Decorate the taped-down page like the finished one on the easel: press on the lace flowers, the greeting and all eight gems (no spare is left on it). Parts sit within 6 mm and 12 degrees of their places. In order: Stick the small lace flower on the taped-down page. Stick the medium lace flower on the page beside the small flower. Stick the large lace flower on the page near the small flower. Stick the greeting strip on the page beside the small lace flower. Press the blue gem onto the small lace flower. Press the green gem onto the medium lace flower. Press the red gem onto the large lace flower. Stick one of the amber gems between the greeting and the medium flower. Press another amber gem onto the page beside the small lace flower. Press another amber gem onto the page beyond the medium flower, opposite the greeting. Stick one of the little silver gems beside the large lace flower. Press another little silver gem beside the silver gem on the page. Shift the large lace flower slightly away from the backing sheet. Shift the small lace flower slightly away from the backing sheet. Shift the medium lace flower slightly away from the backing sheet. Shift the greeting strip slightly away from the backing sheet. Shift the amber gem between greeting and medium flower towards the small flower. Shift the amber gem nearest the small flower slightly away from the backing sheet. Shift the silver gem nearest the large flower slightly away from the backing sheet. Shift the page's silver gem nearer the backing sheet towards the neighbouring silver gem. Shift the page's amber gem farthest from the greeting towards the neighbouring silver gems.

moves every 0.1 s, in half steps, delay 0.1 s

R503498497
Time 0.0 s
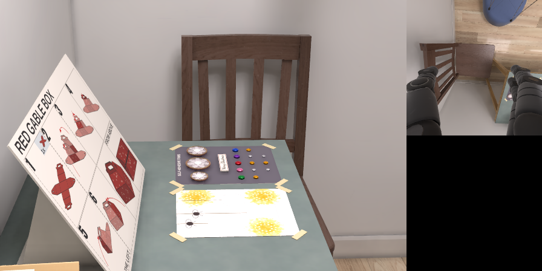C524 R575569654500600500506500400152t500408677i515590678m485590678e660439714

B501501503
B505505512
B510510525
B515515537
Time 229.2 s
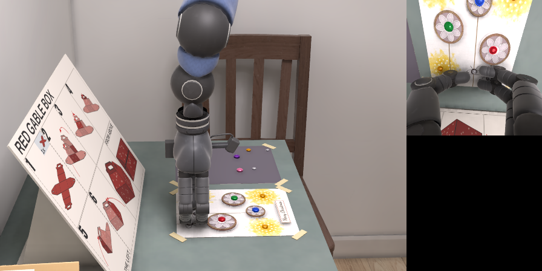C524 R493650500500600500505500400014t500481658i515518660m485517660e524493579

R490496525
R493506520
R498512509
R502508499
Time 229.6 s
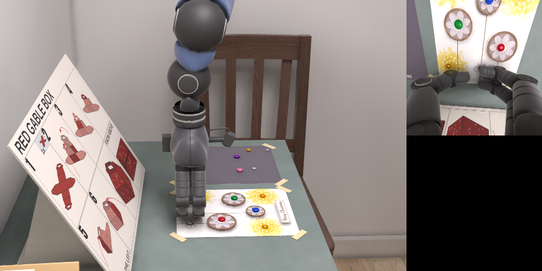C524 R491650504500600500505500400014t500481658i515518660m485517660e525493583

hold
Ri500501502
hold
Ri500501503
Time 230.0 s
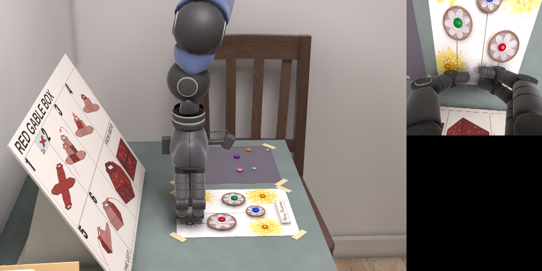C524 R491650504500600500505500400014t500481658i515517658m485517660e524494582

R502500501
R502490501i500501503
R502482508t500499500i500503503m500501500
R505474534
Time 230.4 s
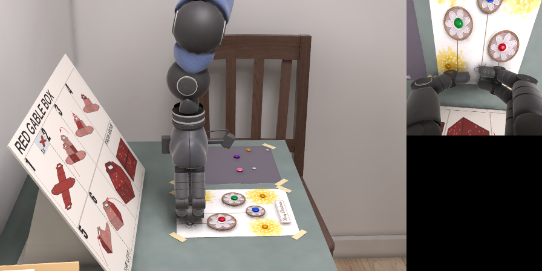C524 R491650504500600500505500400014t500481658i515518660m485517660e525493583

R506472561i500501499
R507492566
R507514550
R503516526i500499499
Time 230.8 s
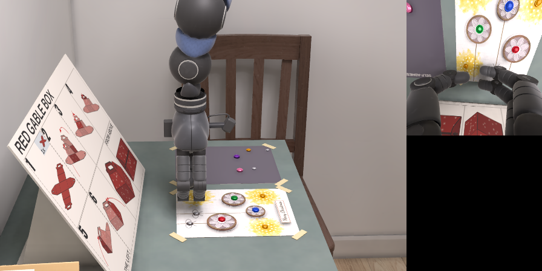C524 R492646514500600499505499400016t500480658i515519661m485518660e528493594

R502504508
hold
hold
hold
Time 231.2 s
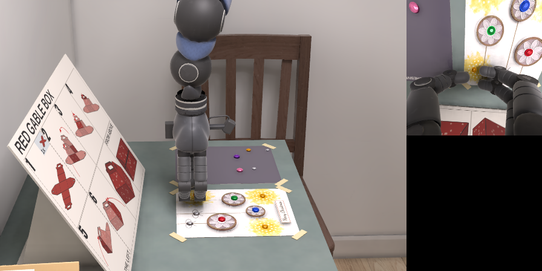C524 R492649518500600500505500400016t500480658i515519660m485518660e528494596

hold
R502504499
R504508499
R504508499
